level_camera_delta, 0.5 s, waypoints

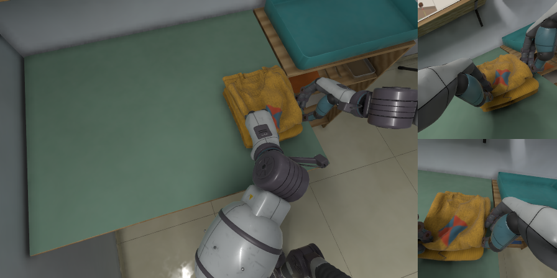R 301 660 370, -38 92 -5, -2 4 100, 30, tips 21 32 153, 30 83 155, 6 83 154. L 159 654 287, 11 96 27, 30 23 -93, 0, tips 23 -47 153, 32 -66 155, 6 -68 154. Base. Camera 721, 2 93 38, 100 -2 0

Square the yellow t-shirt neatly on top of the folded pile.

R500500500500500500501t500500501i500500500m500500500 L498495498500500500500t502473489i497519492m500508496 B500500500
